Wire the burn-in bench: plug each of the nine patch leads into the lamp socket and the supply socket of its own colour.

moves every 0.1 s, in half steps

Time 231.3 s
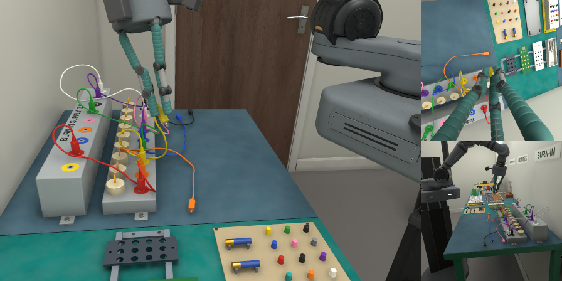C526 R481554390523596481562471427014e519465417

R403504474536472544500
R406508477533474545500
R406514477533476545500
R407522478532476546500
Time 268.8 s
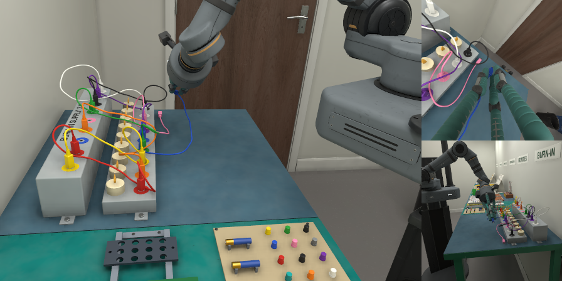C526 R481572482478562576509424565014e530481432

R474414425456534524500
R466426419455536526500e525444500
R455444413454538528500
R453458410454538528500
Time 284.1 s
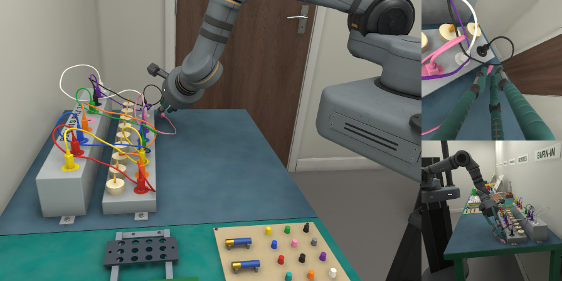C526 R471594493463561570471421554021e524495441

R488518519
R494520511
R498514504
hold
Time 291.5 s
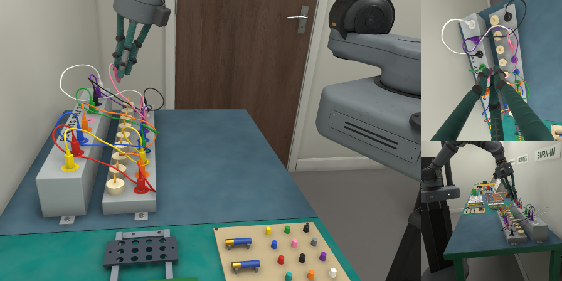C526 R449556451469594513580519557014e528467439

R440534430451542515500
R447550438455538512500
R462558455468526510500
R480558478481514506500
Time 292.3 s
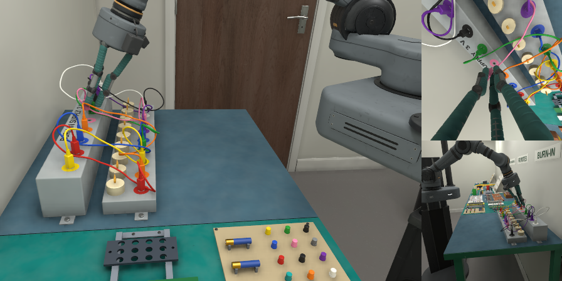C526 R437570437460591491589541522014e520478441

hold
hold
hold
R502514501501500503500
R502528501
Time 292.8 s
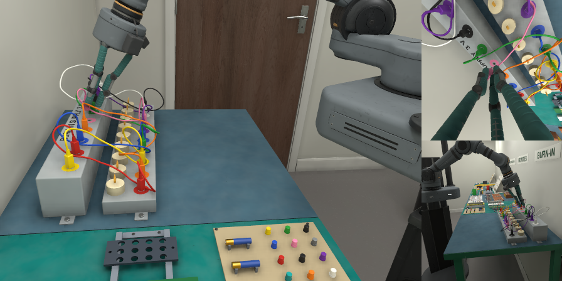C526 R437571437460591492588541522014e521478441

R502530501501500503500
R499522502
R500520500
R500524500
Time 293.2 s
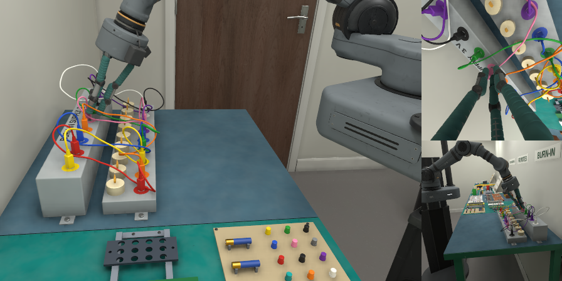C526 R437575437458590492588543522014e520481441

R500530500
R500534500
R499530502
hold
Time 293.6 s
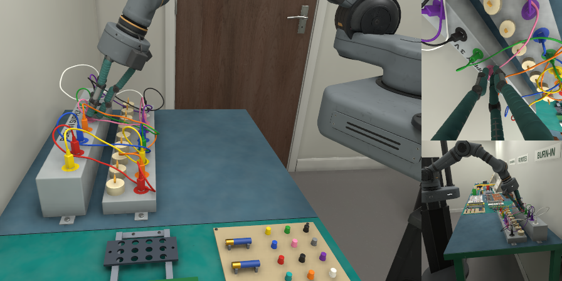C526 R438576437456590491587544522014e520482442

hold
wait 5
R499514502
R499504502
R499502502
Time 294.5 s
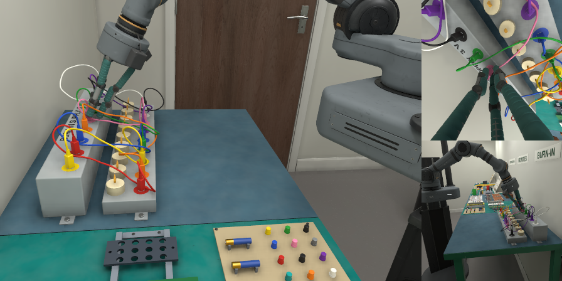C526 R438576437458590492588543522014e520481441

hold
R499502502
hold
R499502502500500500510
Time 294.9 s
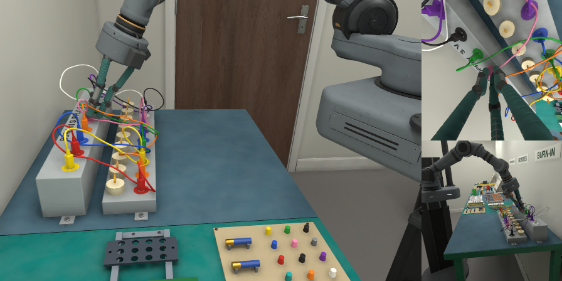C526 R437576437458591492588542522014e520481441

R499502502500500500504
hold
R498494499
R498486499
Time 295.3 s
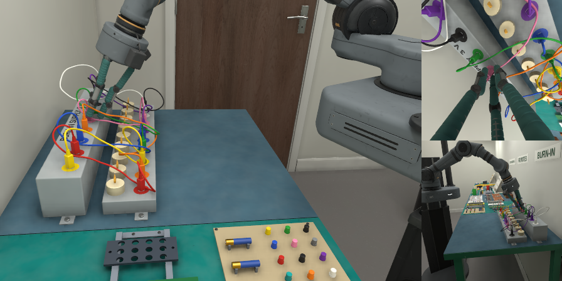C526 R437576437459591492588542522018e520481441

R498482499
R498482499
R498488499
hold
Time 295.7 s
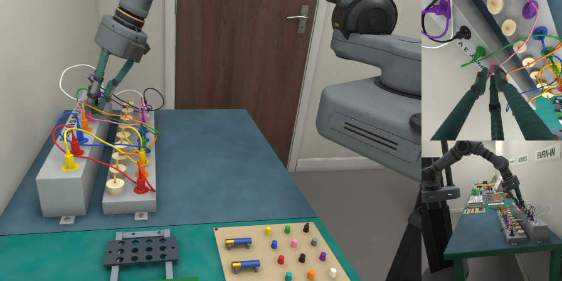C526 R437573437458591492588542522018e521479441

hold
R500500500500500500490
hold
hold
hold
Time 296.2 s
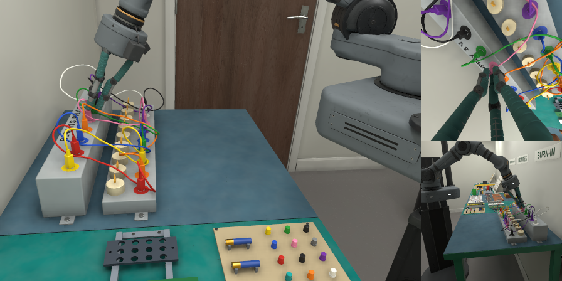C526 R437573437459591492588542522007e521479441

hold
hold
R500506500
R500512500
R500518500
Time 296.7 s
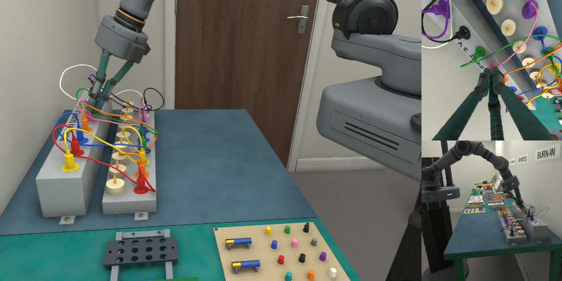C526 R437574437458590492588543522008e520480441

R499520502
R497516501
R497514501
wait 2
R497520501
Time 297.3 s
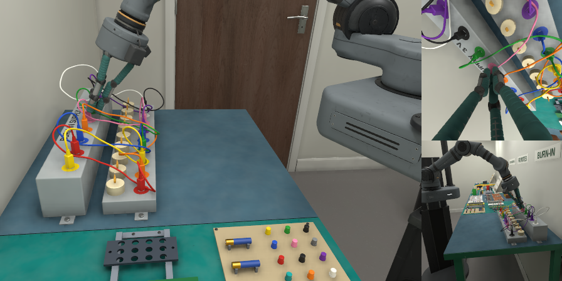C526 R437574437458590492587543522008e520480441

R497524501
hold
hold
R497516501
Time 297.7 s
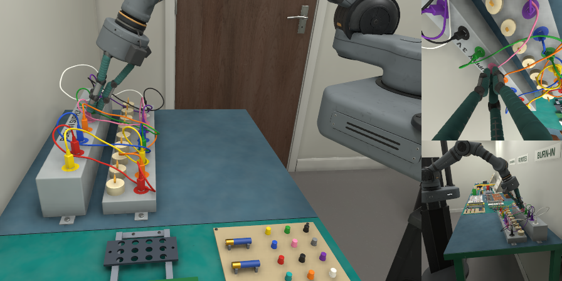C526 R437574437457590491587544522008e520481441

R497508501
R497506501
hold
hold
R497506501501500498514
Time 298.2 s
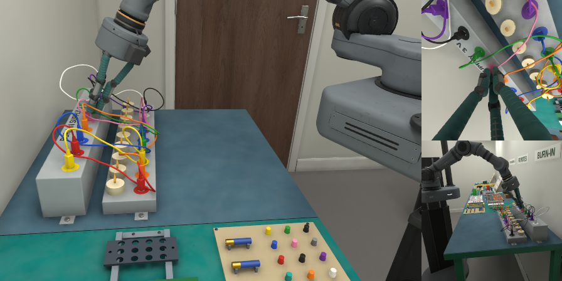C526 R437574437458590492588543522008e520480441

hold
hold
hold
hold
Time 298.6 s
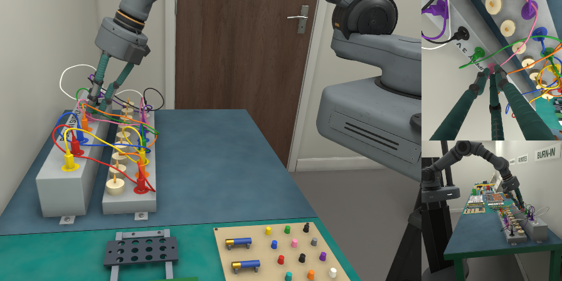C526 R437574437459591492588542522020e520480441

hold
R506488501
R520456504
R537424508498506499500
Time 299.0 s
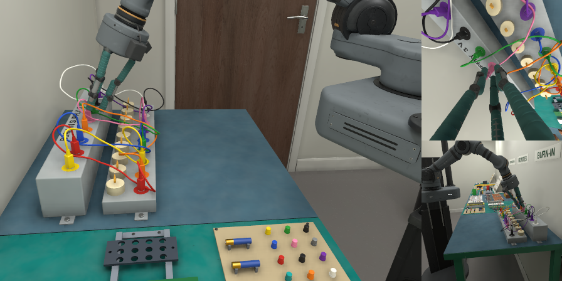C526 R439571437459591492588542522022e523477441

R550404508499516497500
R565416496500526496500
R583446471499538493500
R596480456499548493500
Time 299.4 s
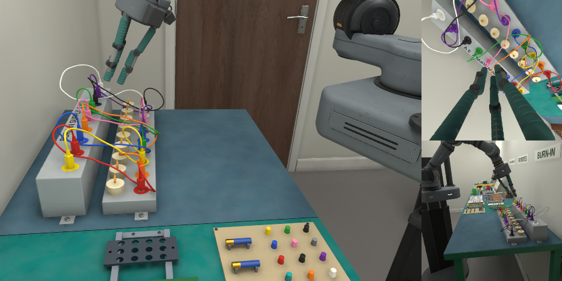C526 R453554436460591499591540505022e537463438

R600506447500554496500
R594532446499556497500
R583558449501554498500e521510452
R558578463501548498500
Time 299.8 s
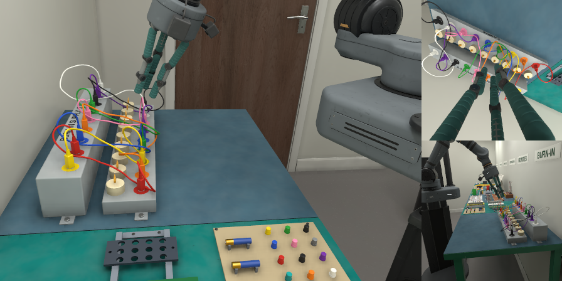C526 R472559425463592514587540470022e546458429

R525592482500538500500
R499590497499526502500
R486574506
R489546508
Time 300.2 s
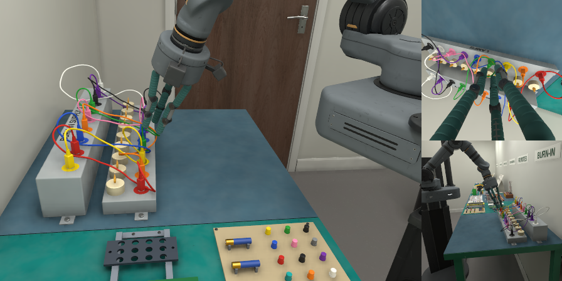C526 R474577423465591522578541453022e539469422

R495518504
R499504502
hold
hold
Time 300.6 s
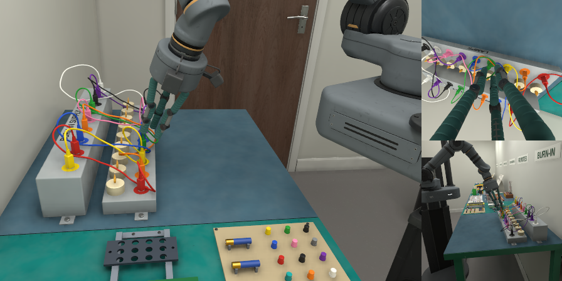C526 R473580423465591521579541453022e538470423

R494516506
R488530510501500503500
R485536510
R487534507
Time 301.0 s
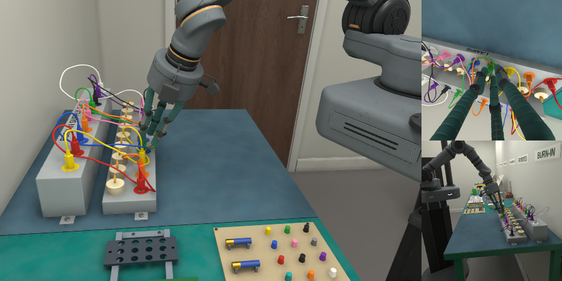C526 R471586425464591521578542454022e536474423

R490528506
R492522507
hold
hold
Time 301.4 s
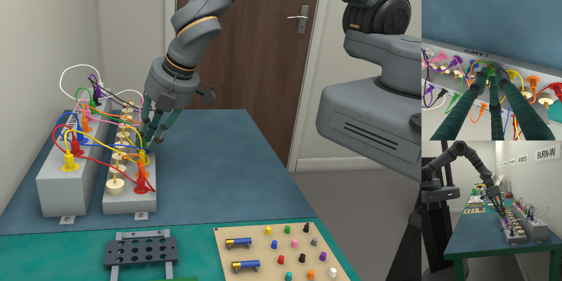C526 R470589426464591521578542453022e533478423

R500500500
hold
R500502500500500500518
R500498500
R500496500
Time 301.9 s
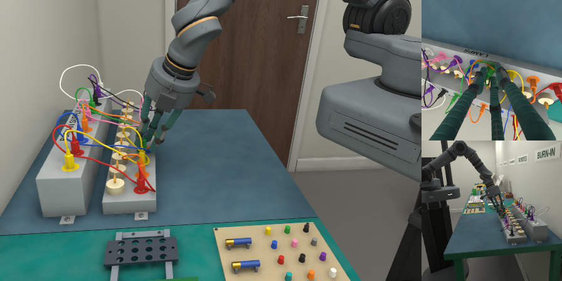C526 R470589426464591521578542454028e534478423

R500496500
R500496500
hold
hold
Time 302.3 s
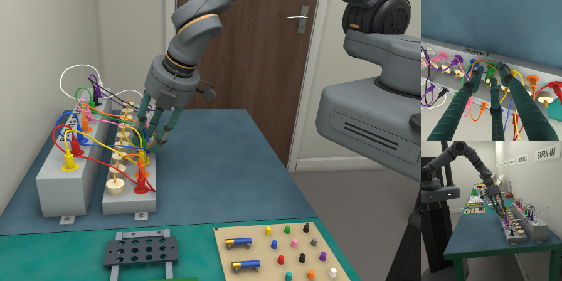C526 R470588426464591521578542453040e534477423

hold
R498498499500500500520
hold
R500496500
hold
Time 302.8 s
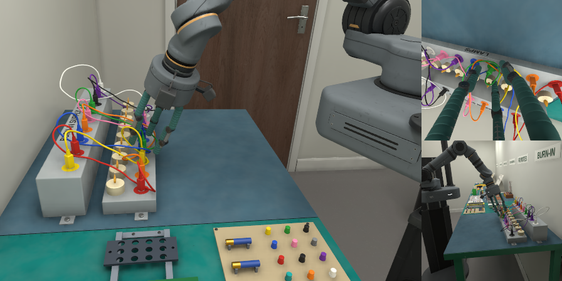C526 R470588426464591521578542453056e534477423

hold
hold
hold
R500506500500500500460
R500510500500500500460
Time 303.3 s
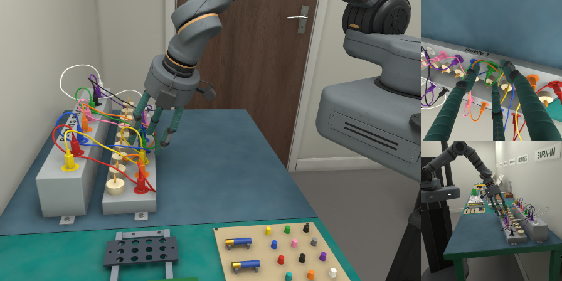C526 R470588426464591521578542453055e534477423

R500508500500500500460
R500502500500500500460
R500500500500500500460
R500500500500500500490
